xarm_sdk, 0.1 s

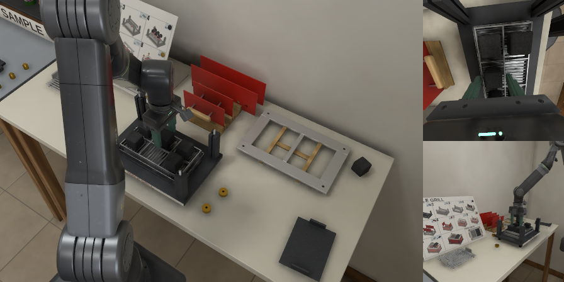R 457 156 92, -1 0 -100, -100 0 1, 56. Base. Camera -95 -343 984, 53 33 -78, 55 -84 2
arm.set_servo_cartesian([456.7, 156.0, 91.6, 179.6, 0.1, -89.9])
arm.set_gripper_position(434)
base.move(0.0, 0.0, 0.0)

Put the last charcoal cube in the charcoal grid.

arm.set_servo_cartesian([459.2, 151.9, 126.5, 179.7, 0.2, -89.9])
base.move(0.0, 0.1, 0.0)
